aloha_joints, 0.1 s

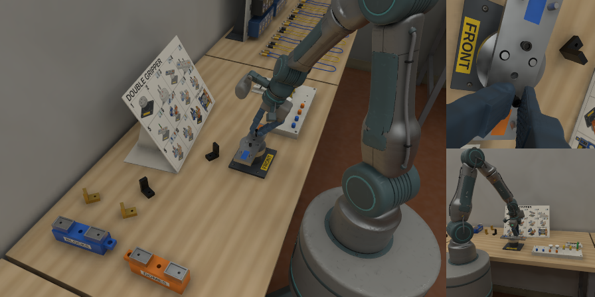R joints 25 11 134 32 22 24, 438 -137 968, 31 7 -95, 92 21 32, 8. Torso joints 174. Base. Camera 11 661 1695, 42 -61 -67, -81 -59 3
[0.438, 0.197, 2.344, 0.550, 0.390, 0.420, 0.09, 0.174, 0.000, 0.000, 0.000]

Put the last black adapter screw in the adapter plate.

[0.439, 0.203, 2.347, 0.563, 0.381, 0.405, 0.00, 0.174, 0.000, 0.000, 0.000]
